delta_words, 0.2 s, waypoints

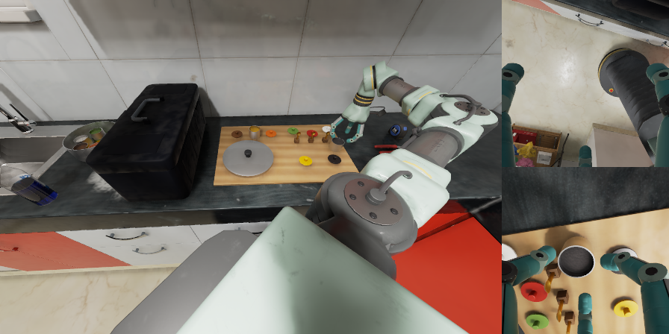R 404 447 582, 0 100 0, -61 0 -80, 62, tips 0 -46 148, 24 14 146, -38 21 147. L -499 107 111, 0 100 0, 67 0 74, 142, tips 0 82 147, 71 -41 147, -71 -41 147. Base. Head -48 48. Camera 542, 0 74 67, 100 0 0

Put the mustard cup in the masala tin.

R down 29 away 2 tipaway 0 close 1t500500500i500500500m500500500 L right 0 B500500500
